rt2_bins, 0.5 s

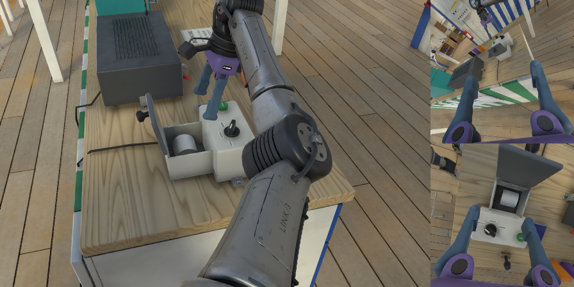R 624 -404 190, 1 32 -95, 100 0 1, 82. L 480 86 334, 23 -89 -39, -93 -9 -34, 100. Camera -5 -265 623, 73 -19 -65, -25 -97 0

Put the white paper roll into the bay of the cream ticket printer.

0 126 126 131 128 128 128 46 128 128 128 128 128 128 0
